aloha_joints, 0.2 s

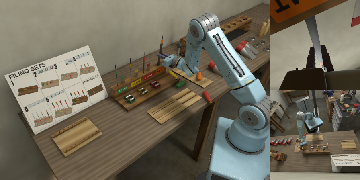R joints 28 48 -18 120 12 -106 -122, 568 -346 152, 95 -28 9, 27 96 11, 15. Torso joints 478. Camera 260 765 819, 31 -71 -63, -92 -39 -1
[0.489, 0.842, -0.315, 2.088, 0.209, -1.854, -2.137, 0.21, 0.478]

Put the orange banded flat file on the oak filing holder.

[0.488, 0.847, -0.317, 2.087, 0.216, -1.866, -2.149, 0.00, 0.478]
